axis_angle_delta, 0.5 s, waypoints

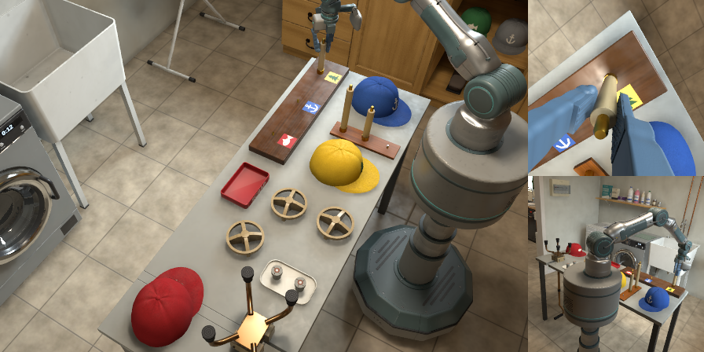R 715 -139 157, -1 0 -100, -62 -78 0, 24. Base. Camera -197 1198 1422, 41 -44 -80, -73 -68 0

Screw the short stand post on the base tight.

position: -0.4 1.3 -0.1; rotation: -0.01 0.00 -1.00 69.2; gripper: 0.0
